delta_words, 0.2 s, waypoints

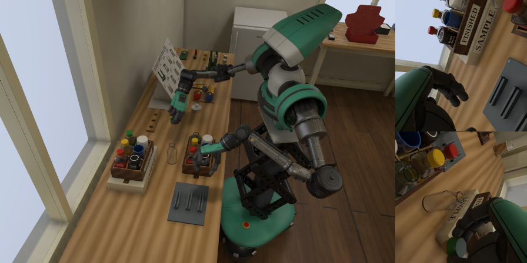R -65 898 1115, -41 91 0, 5 2 -100, 24, tips 15 27 124, 23 64 125, 6 66 125, -10 42 56, -22 42 51. L 75 868 769, -19 88 -43, 92 0 -40, 38, tips 15 -20 124, 23 -73 125, 6 -73 125, -10 -40 66, -22 -39 59. Base. Camera 1061, 3 66 75, 100 -5 0

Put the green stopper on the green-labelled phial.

R right 51 up 19 near 23 tipright 1 close 15t500512497i499494498m500494498r499501499l501499500 L right 0 close 1t500500500m500501500r500500499l500500499 B500500500
